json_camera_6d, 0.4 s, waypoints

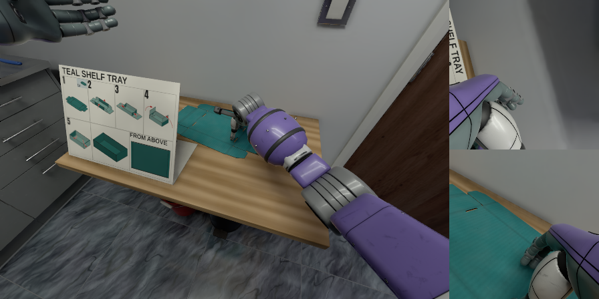R 36 -69 690, -19 62 76, 21 -73 65, 52, tips 16 17 124, 21 82 126, 4 86 125, -12 88 122. L -182 -225 247, 88 -41 23, 39 36 -85, 96, tips 15 12 123, 21 -106 124, 4 -106 125, -13 -107 122. Base. Head 0 46. Camera 476, 0 -69 -72
{"right": {"position": [0.036, -0.069, 0.690], "rotation": [-0.959, -0.282, -0.004, 0.211, -0.729, 0.652], "gripper": 0.052, "thumb": [0.016, 0.017, 0.124], "index": [0.021, 0.082, 0.126], "middle": [0.004, 0.086, 0.125], "ring": [-0.012, 0.088, 0.122]}, "left": {"position": [-0.182, -0.225, 0.247], "rotation": [-0.263, -0.835, -0.482, 0.391, 0.365, -0.845], "gripper": 0.096, "thumb": [0.015, 0.012, 0.123], "index": [0.021, -0.106, 0.124], "middle": [0.004, -0.106, 0.125], "ring": [-0.013, -0.107, 0.122]}, "base": [0.000, 0.000, 0.000], "head": [0.000, 0.803]}

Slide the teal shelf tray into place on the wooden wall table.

{"right": {"position": [0.034, -0.061, 0.703], "rotation": [-0.960, -0.281, -0.004, 0.211, -0.731, 0.649], "gripper": 0.066, "thumb": [0.015, 0.006, 0.125], "index": [0.021, 0.087, 0.126], "middle": [0.004, 0.087, 0.125], "ring": [-0.012, 0.088, 0.122]}, "left": {"position": [-0.182, -0.225, 0.247], "rotation": [-0.263, -0.835, -0.483, 0.390, 0.365, -0.845], "gripper": 0.096, "thumb": [0.015, 0.012, 0.123], "index": [0.021, -0.106, 0.124], "middle": [0.004, -0.106, 0.125], "ring": [-0.013, -0.107, 0.122]}, "base": [0.000, 0.000, 0.000], "head": [0.000, 0.803]}
